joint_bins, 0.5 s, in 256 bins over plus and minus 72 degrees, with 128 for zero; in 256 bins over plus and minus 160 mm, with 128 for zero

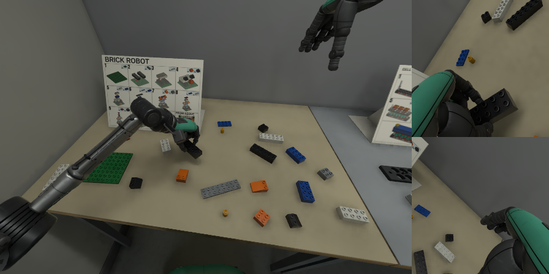R joints 76 46 -24 107 58 -115 32, 493 -267 366, 0 0 -100, 100 0 0, 96, tips 15 -12 123, 21 106 124, 4 106 125, -13 107 122, -28 104 102. L joints 44 30 -43 105 49 -74 1, 501 41 61, 0 -1 -100, -67 74 -1, 14, tips 15 -27 124, 16 -67 125, 6 -44 65, -10 -41 57, -21 -40 52. Torso joints 275. Base. Head -2 40. Camera 125 -3 482, 71 -3 -71, -4 -100 0

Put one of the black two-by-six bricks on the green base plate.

128 128 128 128 128 128 128 255 128 128 128 128 128 128 128 128 128 128 128 128 128 128 128 113 153 146 140 129 131 142 0 128 128 128 128 128 128 128 127 128 128 126 127 127 127 127 128 128 128 128 128 128
